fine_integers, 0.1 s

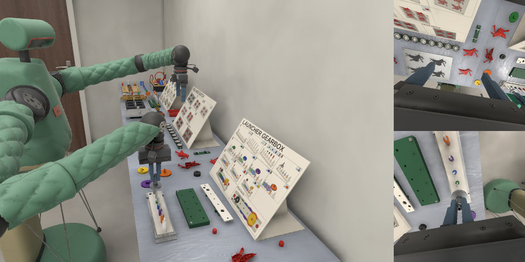R 538 -457 109, 0 0 -100, -100 -3 0, 11. L 729 -24 300, 0 0 -100, 0 -100 0, 110. Base. Camera 452 -1259 613, 27 89 -37, 96 -28 3
53846,-45708,10913,22568,-21837,41,1128,72931,-2386,30003,-31386,-8,32,11000,0,0,0

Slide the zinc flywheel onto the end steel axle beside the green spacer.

53873,-45724,10639,22573,-21842,63,19,72939,-2367,30001,-31396,-8,34,11000,-2,-4,3
